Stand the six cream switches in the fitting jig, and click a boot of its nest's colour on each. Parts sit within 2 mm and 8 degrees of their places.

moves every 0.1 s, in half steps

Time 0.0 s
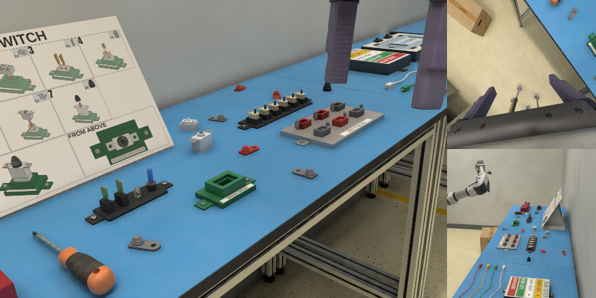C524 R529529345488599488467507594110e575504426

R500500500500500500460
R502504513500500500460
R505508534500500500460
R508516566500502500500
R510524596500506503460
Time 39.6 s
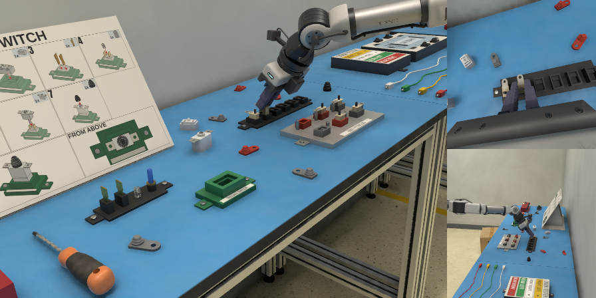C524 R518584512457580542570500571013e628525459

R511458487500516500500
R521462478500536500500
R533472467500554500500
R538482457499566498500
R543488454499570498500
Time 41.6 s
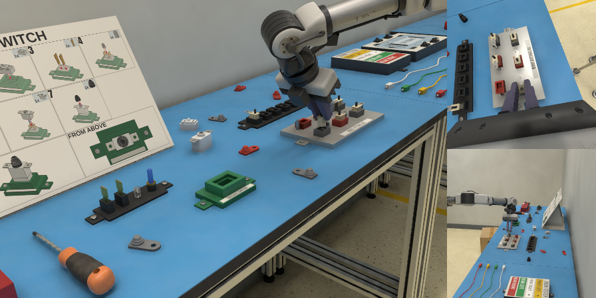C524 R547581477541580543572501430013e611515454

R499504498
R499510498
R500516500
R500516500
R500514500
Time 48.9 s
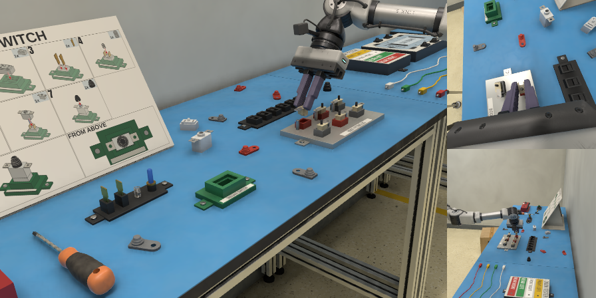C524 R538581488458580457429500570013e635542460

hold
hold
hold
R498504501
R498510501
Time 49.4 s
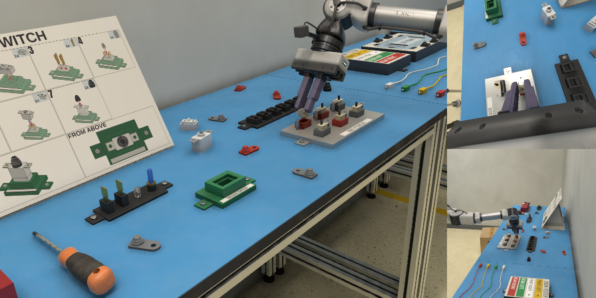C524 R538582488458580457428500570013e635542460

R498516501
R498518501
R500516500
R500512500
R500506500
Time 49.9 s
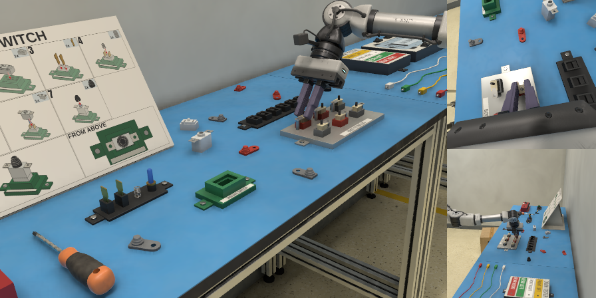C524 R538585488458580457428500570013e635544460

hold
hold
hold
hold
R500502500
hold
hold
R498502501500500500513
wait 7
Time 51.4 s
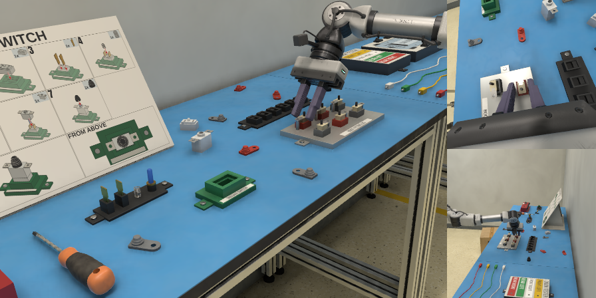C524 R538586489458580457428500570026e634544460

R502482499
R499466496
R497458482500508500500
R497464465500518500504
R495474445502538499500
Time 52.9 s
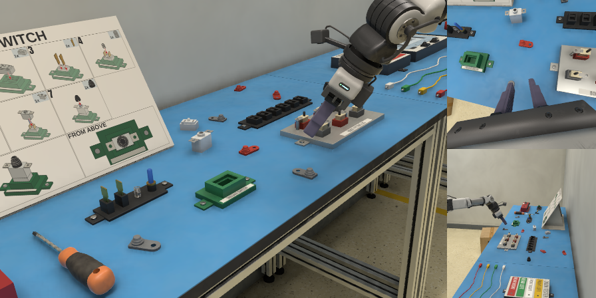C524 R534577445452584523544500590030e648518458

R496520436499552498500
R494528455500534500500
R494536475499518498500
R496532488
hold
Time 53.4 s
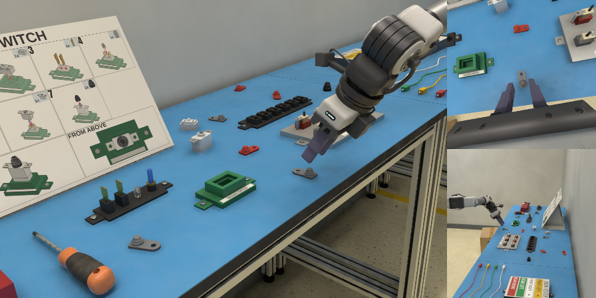C524 R533584435461585535567500574030e633518458

hold
hold
hold
R496508505
R493518510500502500500
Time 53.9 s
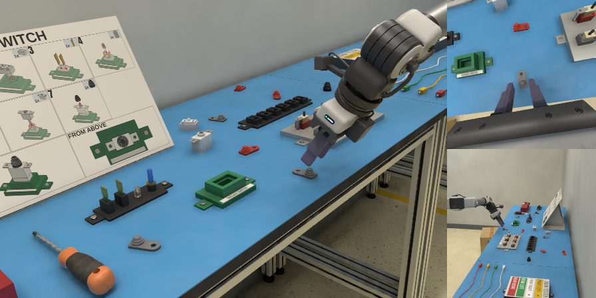C524 R532585435461585535567500574030e633519458

R488528514
R485534513500500500497
R487532512501500502496
R490524510
R495512504
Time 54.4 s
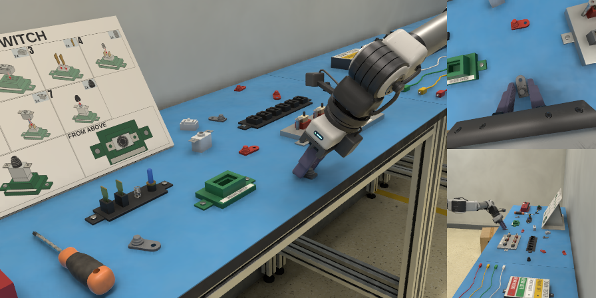C524 R529592438461585536568500573026e630523459

R498504501500500500497
hold
R500502500500500500497
hold
R500502500498500501497
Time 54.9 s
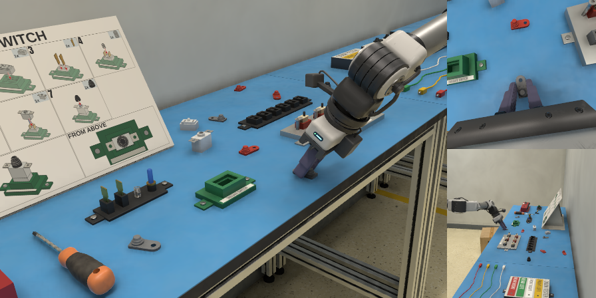C524 R529593438461584536568500573020e630524459

hold
R499502498499500498500
R499502498499500498497
hold
R500498500
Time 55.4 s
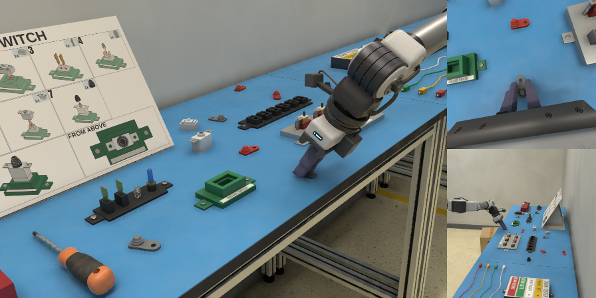C524 R529593438461585536568500573017e630524459

R501482502
R501464504500502500500
R505450511500508500500
R511446519500516500500
R519452533500526500500
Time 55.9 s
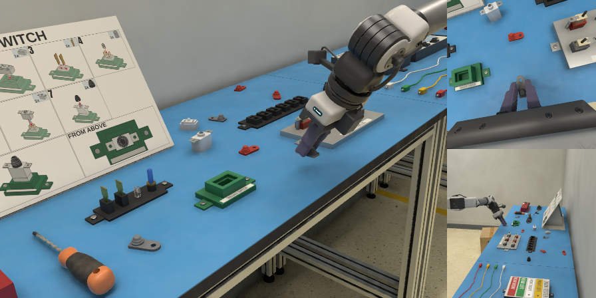C524 R531582441464585538574501568017e632519458

R526460543500534500500
R533470555502542499500
R540480565502548499500
R550490580502556499500e515484497
R557496589500564500500e515488497
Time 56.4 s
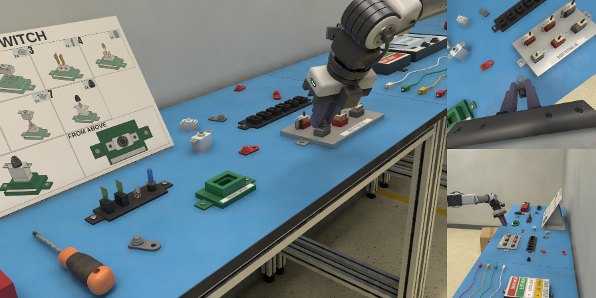C524 R542576458484585550595500531017e635514458

R563498598500570500500
R567500600500572500500
R567500600502574499500
R567500597502574499500
R565500596502574499500
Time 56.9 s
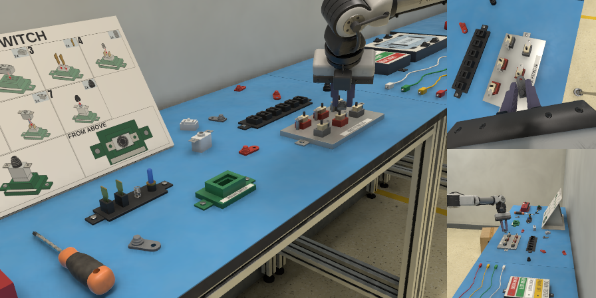C524 R559576484518585550594500465017e638514458

R566502595500572500500
R561506592500560500500
R554512582502546499500
R537520557502526499500
R519522530
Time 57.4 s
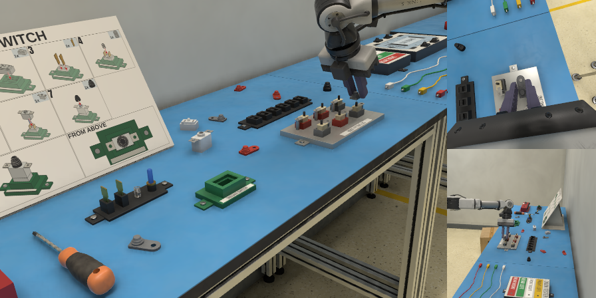C524 R573579503537585537571500430017e637518458

R507516513
hold
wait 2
R500500500500500500508
R500500500500500500490
R502504499
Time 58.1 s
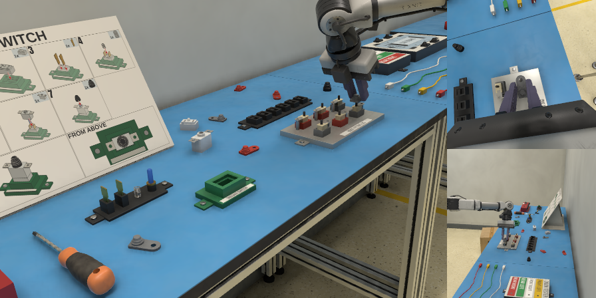C524 R573581504537585538572500430019e638519459

R500506497
R502506499
R500506500
R500506500
R500506500
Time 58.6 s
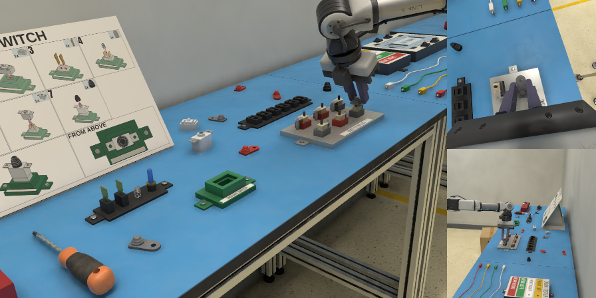C524 R573582504537585538572500430019e638520459

R500504500
hold
hold
R500506500
R500510500
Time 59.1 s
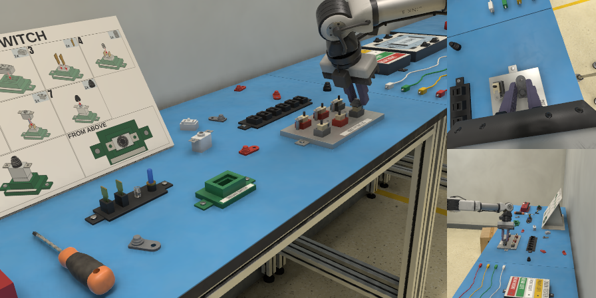C524 R573583504537585538572500430019e638520459

R500512500
R500512500
R500518500
R500524500
R500530500
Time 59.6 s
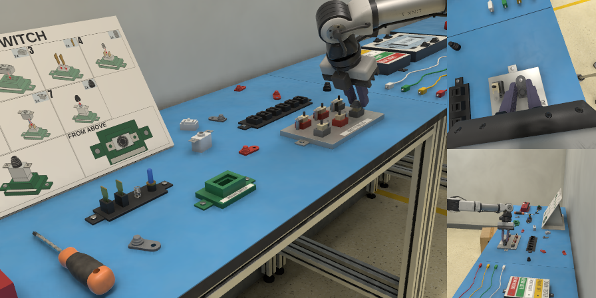C524 R573584504537584539571501430020e637521459

R501534502
R501534502
hold
hold
R500522500
R500512500
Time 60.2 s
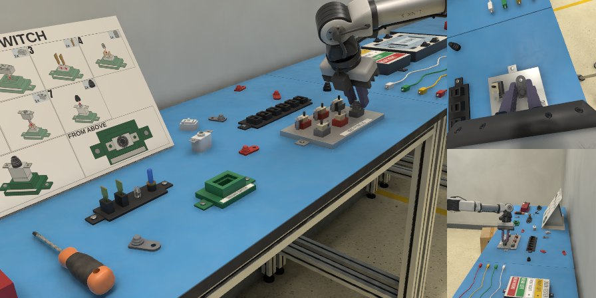C524 R573584504537584539571501430019e637521459

R500506500
R500502500497500502510
hold
R499502498
hold
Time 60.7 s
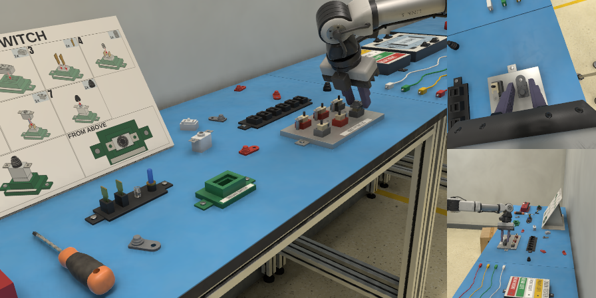C524 R573585504537585538571500430029e638521459

hold
hold
R500480500
R497460500500498500500
R492444496500492500500
R486444491500484500500
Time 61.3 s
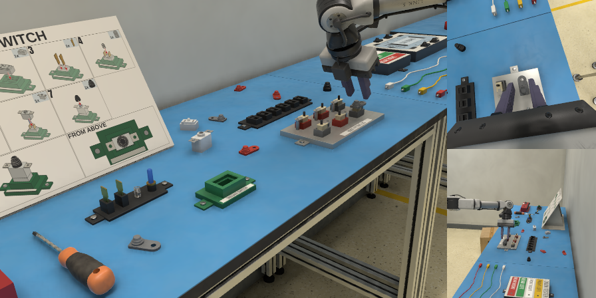C524 R572578504536585539573500432029e638517458

R477450482498478501500
R468458473498474501500
R457468464498472501500
R447476457498468501500
R436488445497462502500
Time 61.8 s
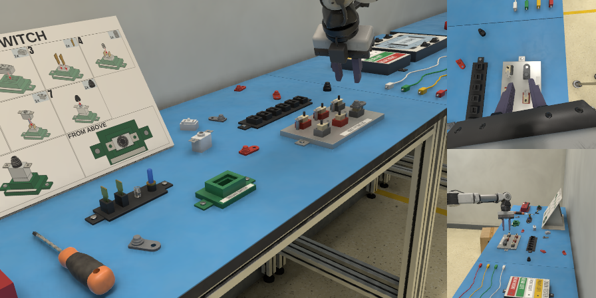C524 R563567496525586545587501451029e638511457

R423494435496456501500
R414498426496454501500
R412502423496454501500
R430502437498468501500
R451502456498484501500
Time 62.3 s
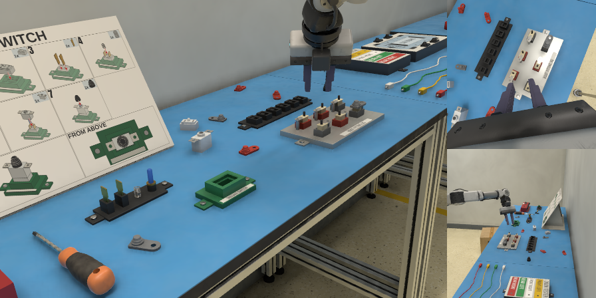C524 R543567478506587548599500487029e629510456

R478502479
R493502493
hold
hold
B501500499
B507499492
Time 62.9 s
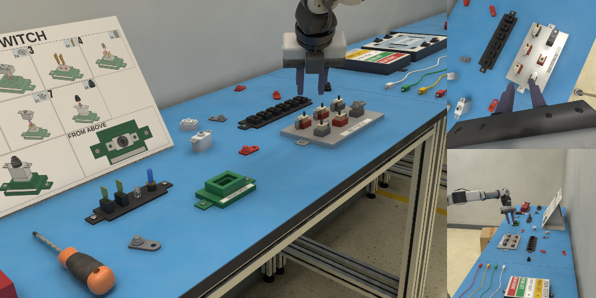C524 R540567475505588548599500489029e626511456

B519497480
B533494465
B546491452
B555489442
B561488436
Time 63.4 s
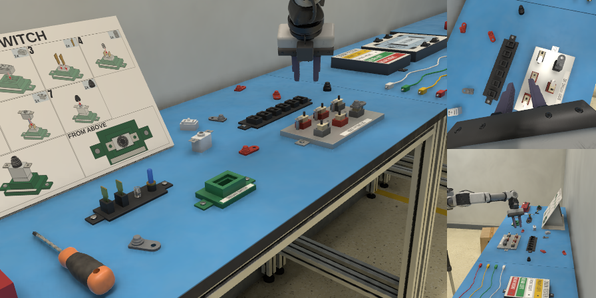C524 R543567505512588547597500475029e626511474

B563487434
B561487436
B556489441
B547491449
B536493460
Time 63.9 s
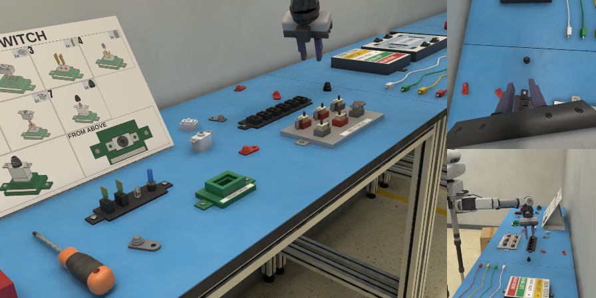C524 R555567553522588543589500454029e630511504

B523495474
B510498489
hold
hold
hold
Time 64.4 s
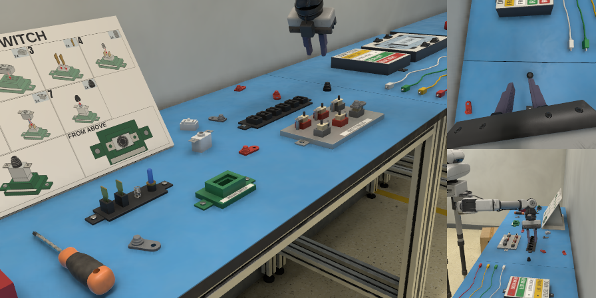C524 R560567562524588542587500450029e632511510

hold
hold
hold
R486506495
R467512489500498500500
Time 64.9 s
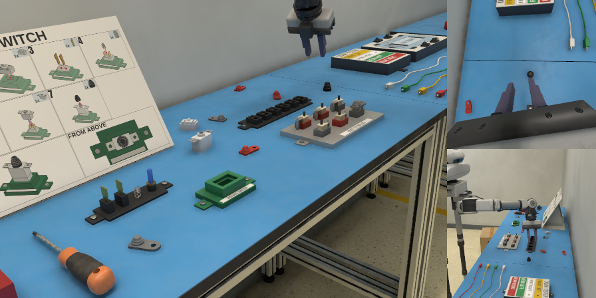C524 R558568561523588542587500450029e631511510

R440520482498484501500
R422528477498468501500
R416536477498458501500
R419538477497456500500
R434540484496462501500
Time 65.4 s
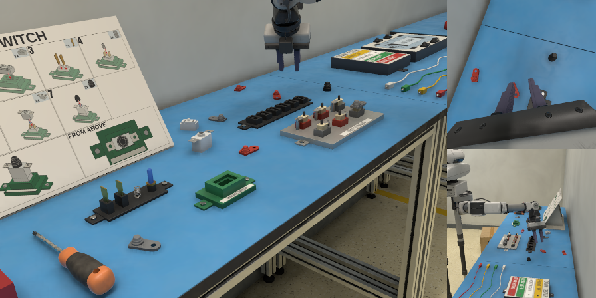C524 R538576556510589545598500479029e622515513

R450540489497470502500
R470538497500480503500
R487534499
R496522501500498500500
hold
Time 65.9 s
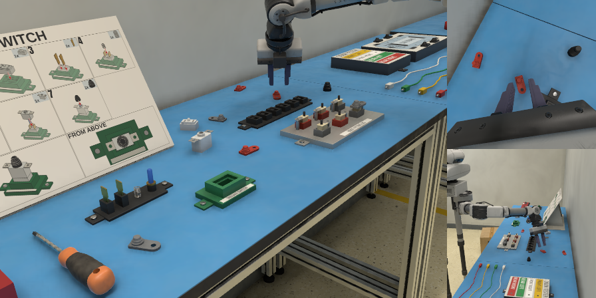C524 R533584555504589545600500491029e619520515

R500500500
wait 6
R498508501500496500500
R495518504500494500500
R493532507500492500500
R493536510500492500497
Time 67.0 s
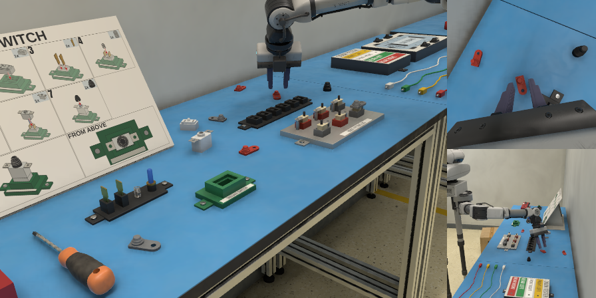C524 R532587556502589545600500494029e619522515

R495534511500494500500
R499526508
R501514504500500500497
R501504502500500500500
R500500500500500500497
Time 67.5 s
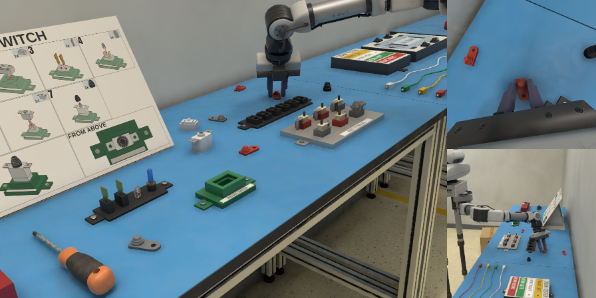C524 R532593558501589545600500497024e618525516

hold
R500500500500500500497
hold
R500496500
R502480499500500500497
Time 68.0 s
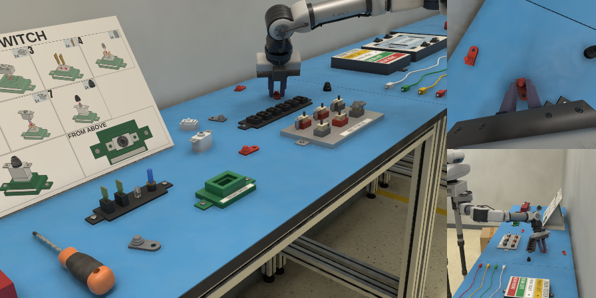C524 R532593558501589545600500497019e618525516

R502460496500502500500
R505448489500506500500
R506446481500512500500
R512452469500518500497
R516460457500524500496
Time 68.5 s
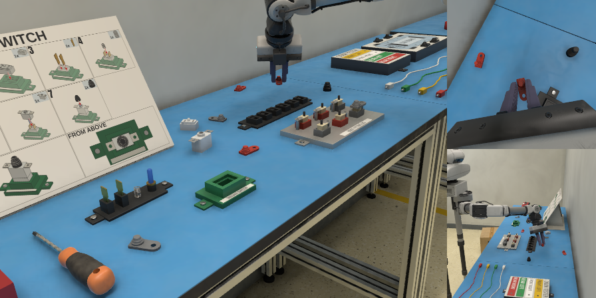C524 R533581554505589545599500489017e619519515

R521472440500528500508
R524480428499530498500
R530490412499536498508
R537496397499542498500
R541500382499548498500
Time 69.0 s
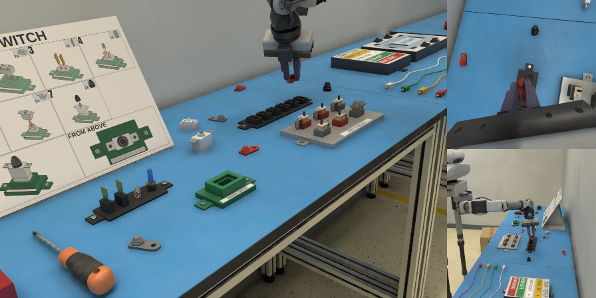C524 R540576533518589542592501460016e619514513

R542500374499550498500e486474495
R541504376499546498500e484462492
R540510387499538498500e483472493
R526516420497524500500
R513520453497512500500
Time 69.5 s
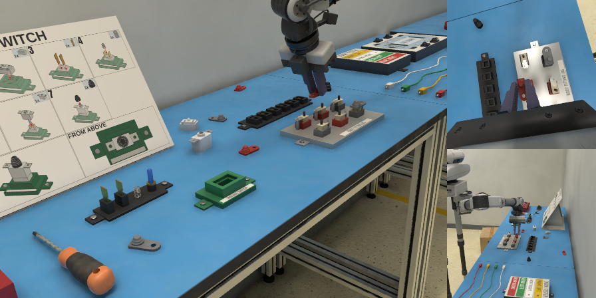C524 R550577505531589534572501431016e616508512

R506514481
R503506493
hold
R500502500500500500508
R500502500500500500490
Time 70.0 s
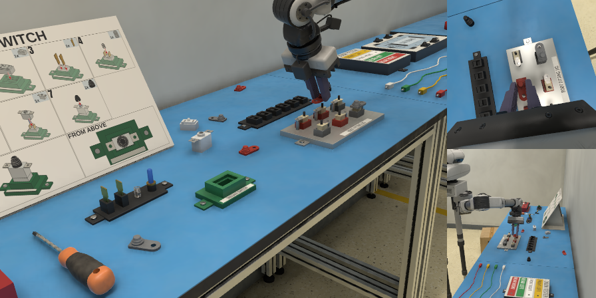C524 R551579502532589532571500430018e615509512

R500506500500498500500
R501510502
R501512502500498500500
R501508502
R500506500
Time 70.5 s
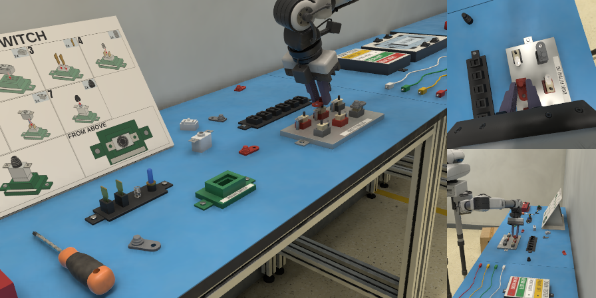C524 R551581503532589533572500431019e615510513

R500504500
R500506500
R500506500
R500504500
hold
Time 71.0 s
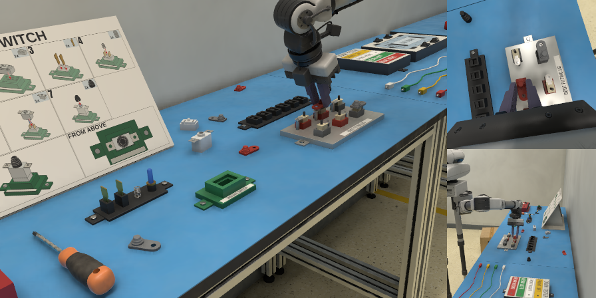C524 R551583503532589533572500431019e615510513

hold
R500504500
R500510500
R500512500
R501510502
R501512502
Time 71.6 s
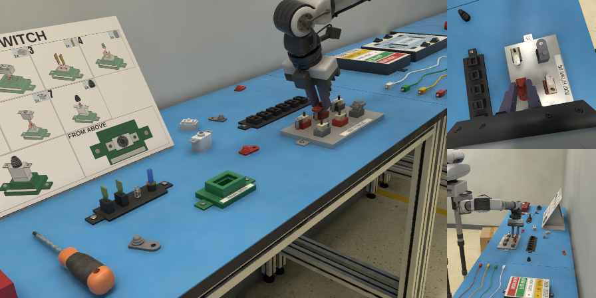C524 R551584503532589533572500431019e615511513

R501518502
R501524502
R501528502
hold
hold
R501516502
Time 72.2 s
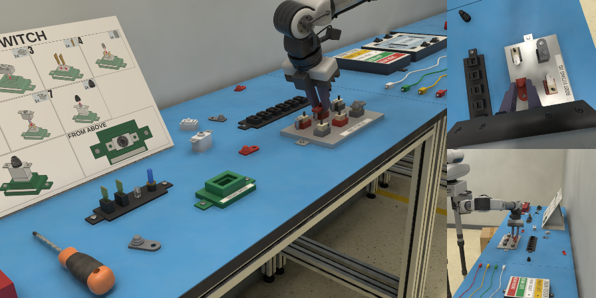C524 R551585503532589534572501430020e614511513

R500508500
R500502500
R500500500498500501510
hold
hold
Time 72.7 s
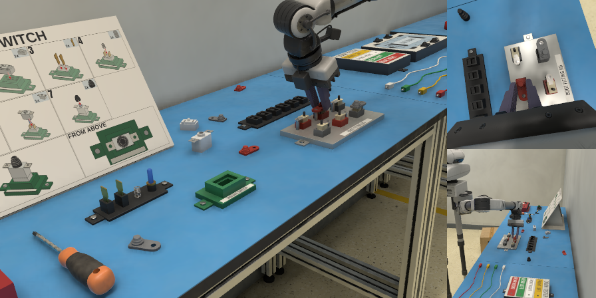C524 R551585503532589533572500430022e615511513

hold
hold
hold
R500482500
R496468498
R483464487
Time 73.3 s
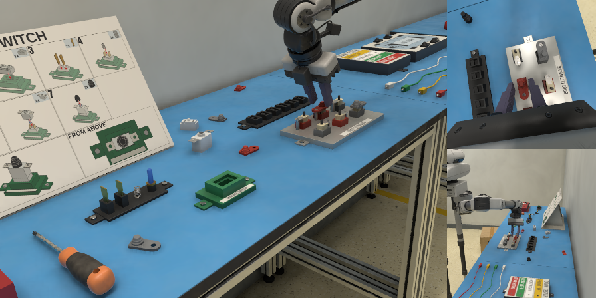C524 R551581502531589533572500430030e615509513

R466470473
R442480453
R422486440
R420494437500498500500
R429498446500490500500e410510488
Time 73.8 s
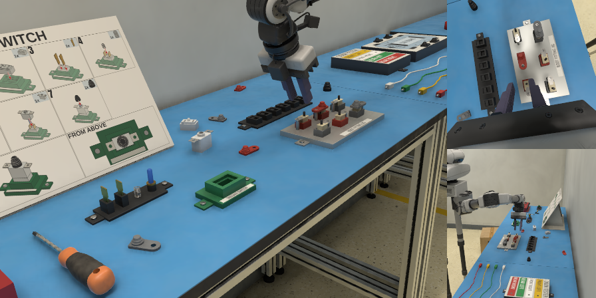C524 R535576490531589533572500431030e596507511

R449500463500468500500
R466500480500444500500
R476502490500430500500
R477502492500426500500
R477502492503426500500
